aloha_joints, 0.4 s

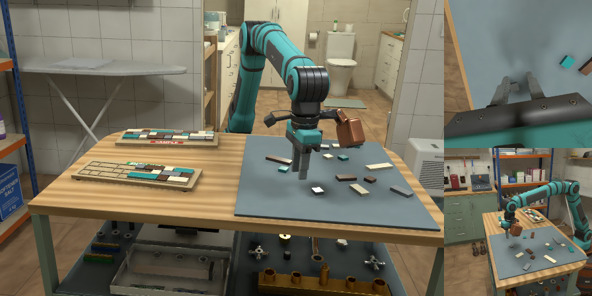R joints 7 26 73 0 81 -94, 907 -99 65, -1 0 -100, -100 5 1, 36. Camera 1756 -537 492, -90 25 -37, 26 97 2
[0.117, 0.452, 1.276, -0.002, 1.415, -1.637, 0.32]

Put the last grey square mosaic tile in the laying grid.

[0.063, 0.492, 1.250, 0.003, 1.400, -1.647, 0.32]
